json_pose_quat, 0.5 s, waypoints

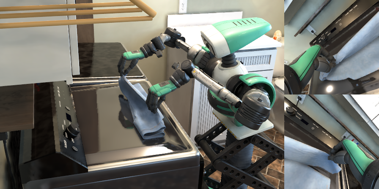R 543 -182 1072, 43 0 -90, 90 2 43, 0, tips 16 43 125, 20 55 127, 2 49 125, -13 47 121, -27 48 109. L 488 134 1036, 22 0 -98, -98 0 -22, 0, tips 16 -38 124, 22 -50 126, 8 -49 125, -12 -47 122, -27 -49 109. Base. Camera 892 1421 1734, -24 -87 -43, -96 26 1
{"right": {"position": [0.543, -0.182, 1.072], "rotation": [0.156, 0.684, 0.696, 0.157], "gripper": 0.000, "thumb": [0.016, 0.043, 0.125], "index": [0.020, 0.055, 0.127], "middle": [0.002, 0.049, 0.125], "ring": [-0.013, 0.047, 0.121], "little": [-0.027, 0.048, 0.109]}, "left": {"position": [0.488, 0.134, 1.036], "rotation": [0.078, -0.702, 0.703, -0.079], "gripper": 0.000, "thumb": [0.016, -0.038, 0.124], "index": [0.022, -0.050, 0.126], "middle": [0.008, -0.049, 0.125], "ring": [-0.012, -0.047, 0.122], "little": [-0.027, -0.049, 0.109]}, "base": [0.000, 0.000, 0.000]}

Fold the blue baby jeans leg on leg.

{"right": {"position": [0.557, -0.184, 1.086], "rotation": [0.155, 0.684, 0.696, 0.157], "thumb": [0.020, 0.081, 0.105], "index": [0.019, 0.033, 0.116], "middle": [0.005, 0.039, 0.120], "ring": [-0.013, 0.047, 0.122], "little": [-0.027, 0.049, 0.109]}, "left": {"position": [0.508, 0.133, 1.056], "rotation": [0.073, -0.703, 0.703, -0.078], "thumb": [0.019, -0.071, 0.107], "index": [0.019, -0.030, 0.116], "middle": [0.005, -0.039, 0.120], "ring": [-0.012, -0.048, 0.122], "little": [-0.028, -0.050, 0.109]}}
